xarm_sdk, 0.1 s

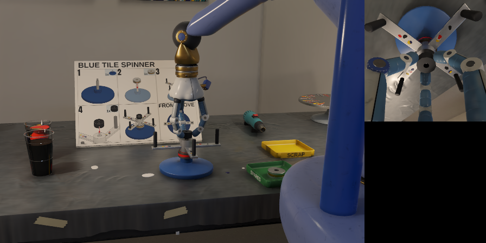R 428 374 112, 1 -1 -100, -93 -36 -1, 27, tips 0 -20 146, 20 11 147, -19 12 147. Base. Camera -597 384 395, 97 0 -24, 0 -100 1
arm.set_servo_cartesian([428.0, 373.6, 112.1, -179.6, -0.6, -68.8])
arm.set_gripper_position(164)
arm.move_thumb(0.0, -20.2, 146.4)
arm.move_index(19.5, 11.3, 146.7)
arm.move_middle(-19.1, 11.5, 146.6)
base.move(0.0, 0.0, 0.0)

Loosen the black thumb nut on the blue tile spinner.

arm.set_servo_cartesian([428.1, 373.5, 112.3, -179.6, -0.7, -77.9])
arm.set_gripper_position(181)
arm.move_thumb(0.0, -22.2, 146.4)
arm.move_index(21.4, 11.8, 145.6)
arm.move_middle(-19.8, 11.6, 145.9)
